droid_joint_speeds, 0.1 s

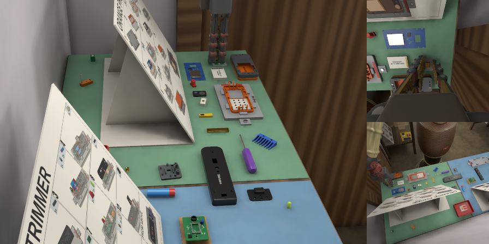R joints 64 42 25 73 0 41 -51, 323 -610 827, 0 0 -100, -22 -97 0, 20. Torso joints 243. Base. Camera 839 571 1418, -29 -80 -53, -94 33 2

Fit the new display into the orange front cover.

[0.01, -0.03, 0.00, 0.01, 0.01, 0.00, -0.01, 0.85, 0.000, 0.000, 0.000, 0.00]
